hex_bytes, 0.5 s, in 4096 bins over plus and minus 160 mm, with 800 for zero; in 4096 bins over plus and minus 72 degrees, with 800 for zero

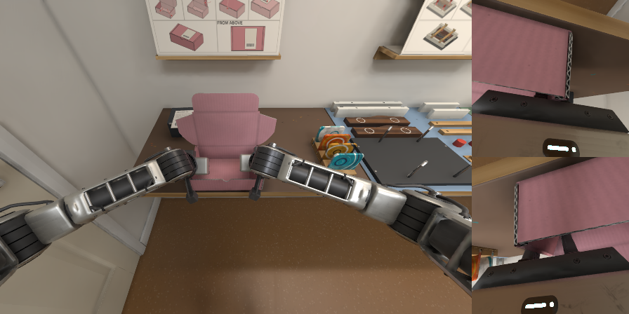R 66 447 388, -1 77 64, -100 0 0, 35. L -133 457 383, 0 77 63, -100 0 -1, 9. Base. Head 0 47. Camera 481, 0 73 68, 100 0 0

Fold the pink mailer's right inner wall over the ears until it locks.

7DD78E7D37FF7FC7FFFFA800800800800800800FBC800800800800800
